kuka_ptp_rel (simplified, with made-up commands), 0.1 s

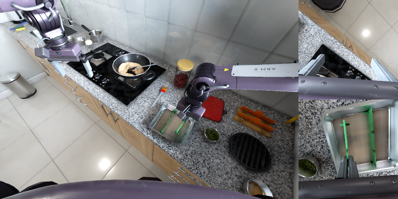R joints 106 37 -121 110 -66 5 -165, 441 -162 87, 0 0 -100, 58 81 0, 2. L joints 139 43 -135 88 -84 33 123, 515 330 301, 0 0 -100, 0 100 0, 110. Torso joints 838. Base. Camera 132 5 632, 62 3 -79, 5 -100 0

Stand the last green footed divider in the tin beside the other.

R: PTP_REL {A1 -0.24, A2 -1.25, A3 0.35, A4 -0.05, A5 0.15, A6 0.05, A7 -0.64}
R: GRIP(0.0)
